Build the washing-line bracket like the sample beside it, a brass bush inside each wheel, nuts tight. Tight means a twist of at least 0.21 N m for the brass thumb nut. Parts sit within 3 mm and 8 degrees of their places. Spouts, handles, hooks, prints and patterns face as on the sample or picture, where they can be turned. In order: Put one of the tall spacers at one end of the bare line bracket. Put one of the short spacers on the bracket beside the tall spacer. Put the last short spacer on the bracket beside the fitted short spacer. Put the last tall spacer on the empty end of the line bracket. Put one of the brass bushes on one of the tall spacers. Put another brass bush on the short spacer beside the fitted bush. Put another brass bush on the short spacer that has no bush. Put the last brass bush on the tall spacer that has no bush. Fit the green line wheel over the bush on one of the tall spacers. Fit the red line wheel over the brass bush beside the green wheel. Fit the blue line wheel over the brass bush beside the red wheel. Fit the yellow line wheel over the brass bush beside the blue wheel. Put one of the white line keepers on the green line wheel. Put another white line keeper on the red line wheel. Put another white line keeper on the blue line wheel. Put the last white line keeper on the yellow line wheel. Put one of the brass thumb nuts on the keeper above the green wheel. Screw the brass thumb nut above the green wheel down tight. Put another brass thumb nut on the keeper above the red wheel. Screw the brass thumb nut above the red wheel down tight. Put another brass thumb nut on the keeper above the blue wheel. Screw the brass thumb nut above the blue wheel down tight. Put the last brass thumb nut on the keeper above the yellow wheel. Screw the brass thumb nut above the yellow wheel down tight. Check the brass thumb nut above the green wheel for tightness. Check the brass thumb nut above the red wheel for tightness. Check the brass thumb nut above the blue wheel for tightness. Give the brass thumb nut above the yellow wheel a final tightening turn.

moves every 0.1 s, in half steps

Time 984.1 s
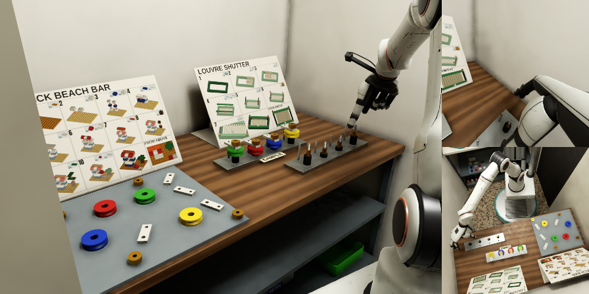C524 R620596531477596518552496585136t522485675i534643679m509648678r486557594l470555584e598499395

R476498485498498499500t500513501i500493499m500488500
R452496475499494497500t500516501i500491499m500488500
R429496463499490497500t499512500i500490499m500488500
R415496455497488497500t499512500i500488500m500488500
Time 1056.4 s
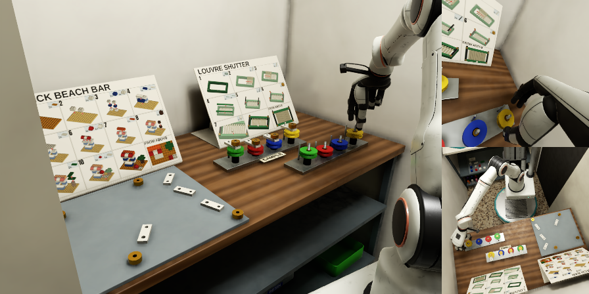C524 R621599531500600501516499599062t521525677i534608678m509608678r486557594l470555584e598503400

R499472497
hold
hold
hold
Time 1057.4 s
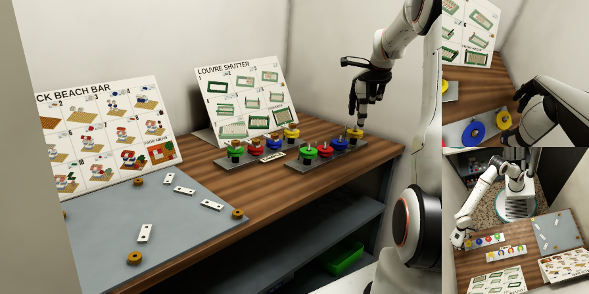C524 R621596530500600501516499599075t521507679i530628681m507579656r486557594l470555584e598502400

Rt500477496i492520496m501484451
Ri497511497m501495474
Ri497503499m501500490
hold
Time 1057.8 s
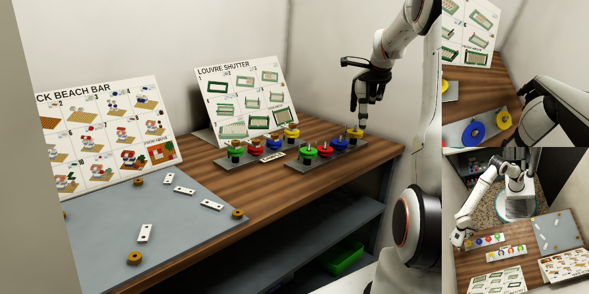C524 R621596530500600501516499599099t521485675i523648676m508562608r486557594l470555584e598502400

hold
hold
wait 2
R485498489t500509502i500497501
R467496479500502500500t500515502i500492502
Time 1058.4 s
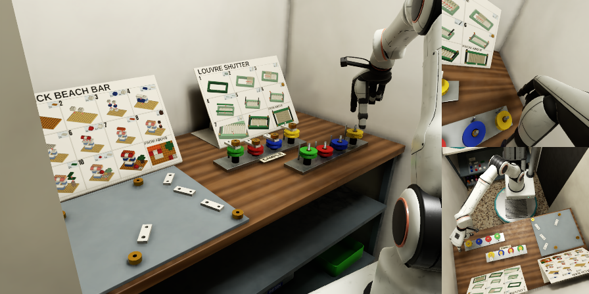C524 R620596530500600501516499599097t521486676i521647677m509562606r486557594l470555584e597502399

R447496471500504500500t500516501i500490501
R433496463497504501500t500511500i500489501
R427498458497504501500t500510500i500489500
R429496458498504499500t500512500i500488500
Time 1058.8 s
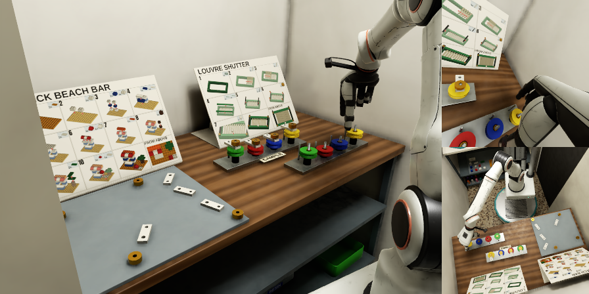C524 R606596522499600500519500598072t521504677i522633678m509562606r486557594l470555584e592497392

R427498458497504501500t500512500i500490500
R424498459497504501500t500510500i500489500
R424498459496504500500t500508498i500489500
R427496458496504500500t500508493i500489497
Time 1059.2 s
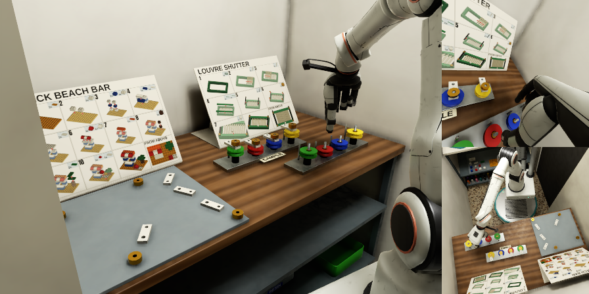C524 R590595513500600499523501597050t521518677i522618678m509562606r486557594l470555584e587494384

R427498458497504503500t500509486i500489488
R425498457497504503500t500507486i501488480
R427498458497504501500t500503492i502490483
R428498460497504501500t502506491i502490491
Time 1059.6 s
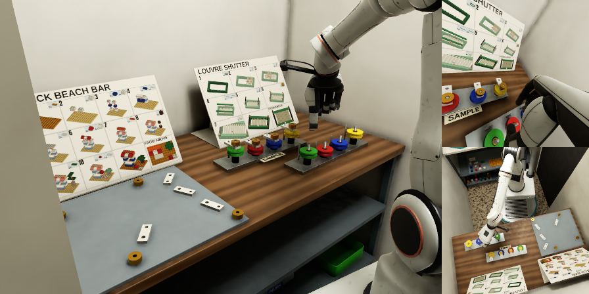C524 R574595504499600498526502596032t522528661i523601659m509562606r486557594l470555584e583491377

R426498459495504502500t502511493i501491497
R427498458t501504494i500500499
R427498458497504501500t500504497i500500498m500500497r500500497l500500498
R427498458497504501500t500498500i500497500m499500500r499500500l500500501
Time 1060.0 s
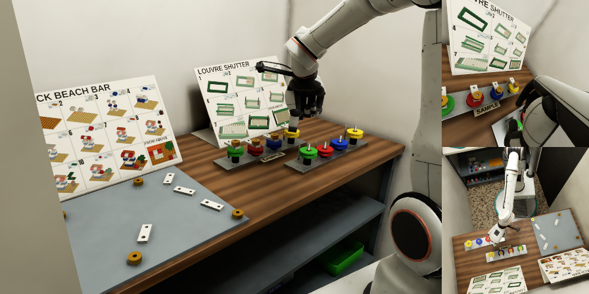C524 R558595495499600496529504595022t523536654i524596656m509562605r486557593l470555584e581490372

R428498460497504503500t501505501i501496501m500500501l500500501
R428498460497504503500t501505501i500497501r500500501
R427500458496504500500t501504499i500499499m500500499l501500500
R427500458496504500500t500500499i500499500m499500500
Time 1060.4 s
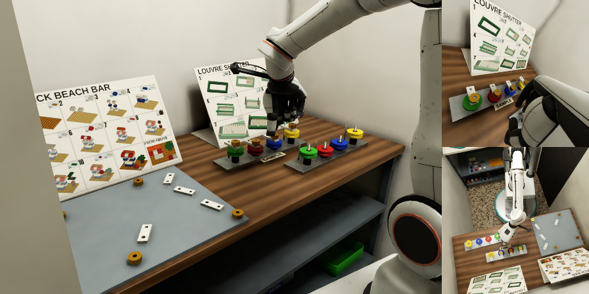C524 R542595486499600495533505594015t524540655i524592656m509562605r486557594l470555585e578490370

R428498460497504503500t500498500i500499500m499500500
R428498460497504503500t500501500i500497500m500500499r500500498l500500499
R429500458497504503500t500500501i500499500m500500501r499500500l500500501
R429500458t500502500r500500501l500500501
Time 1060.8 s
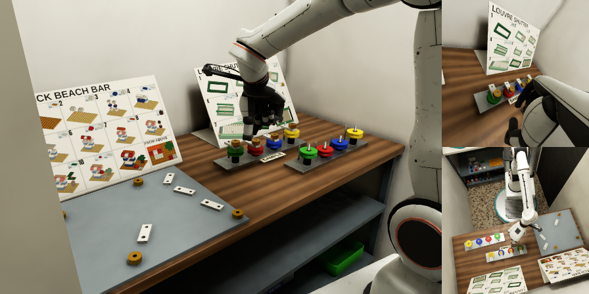C524 R525595477498600494536506593015t524540654i525591656m509562604r486557593l470555584e575490369

R429498458497504503500i500501500m500500501r500500501l500500501
R428498460495504502500
R428502460495504502500
R429504458497504501500
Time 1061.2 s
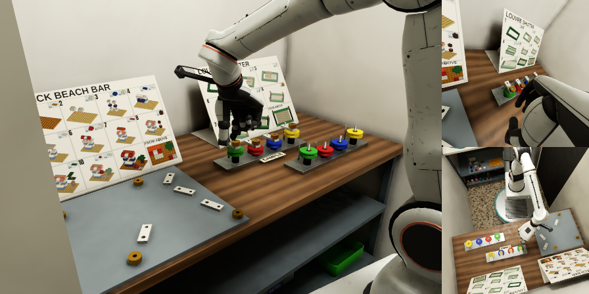C524 R509595468497600492539508592014t524541654i525592656m509561605r486557594l469555585e570491370

R430508459497504501500
R430514459497504503500
R432522462497504503500
R435528463497504503500
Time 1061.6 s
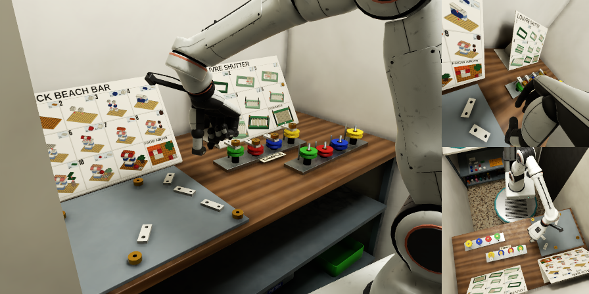C524 R493598459496600491543509590014t524541654i525592656m509562605r486557594l469555585e562494372

R441542466497504503500
R450554470
R462564477497502501500
R476566485
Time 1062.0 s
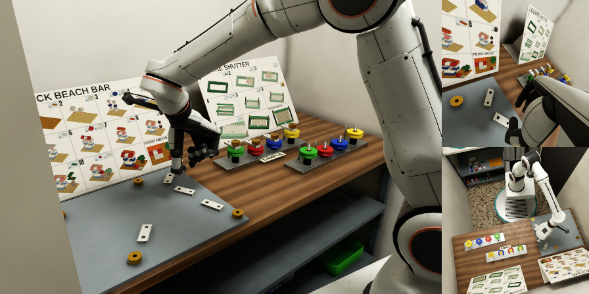C524 R482610453496599490545511589014t524541654i525592656m509562605r486557594l469555585e552498376

R489558491498502504500
R497540497
R503520499
hold
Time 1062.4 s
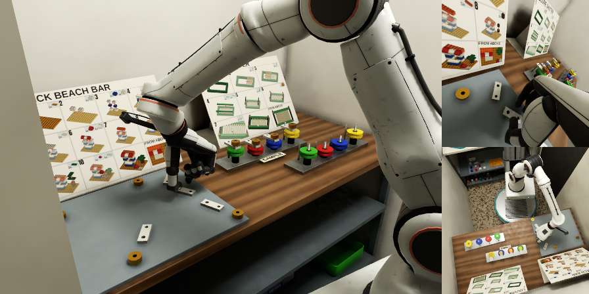C524 R479620452495599489546512588014t524541654i525592656m509562605r486557594l469555585e548501378

hold
hold
hold
hold
R504498502
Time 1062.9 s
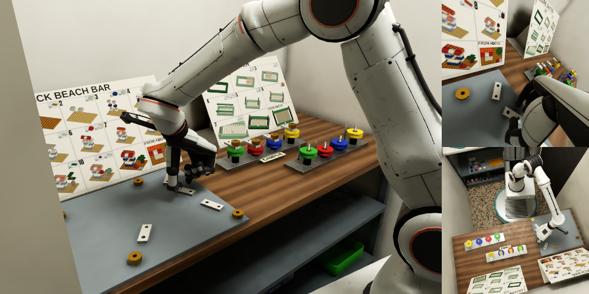C524 R480619452494599489546512588014t524541654i525592656m509562605r486557594l469555585e548501378

R506498502
hold
hold
hold
R503504497
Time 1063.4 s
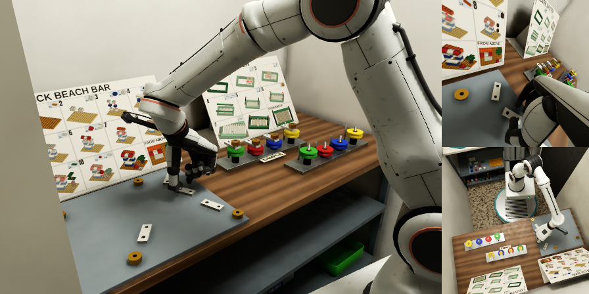C524 R480620452494599489546512588014t524541654i525592656m509562605r486557594l469555585e549501378

R502510496500502500500
R502512496
R501510498
R503508499
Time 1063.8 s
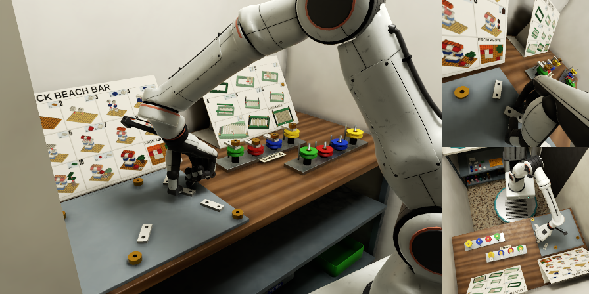C524 R480622452494599489547512588014t524541654i525592656m509562605r486557594l469555585e547501378

R503506499
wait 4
R503500499
hold
hold
Rt500502500i500498500
Rt500505500i500495500
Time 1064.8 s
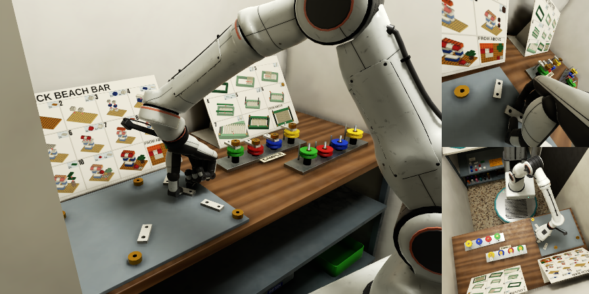C524 R480623452494599489547512588014t524542654i525592656m509561605r486557594l469555585e547502379

hold
Ri500495500
Rt500502500i500495500
Rt500502500
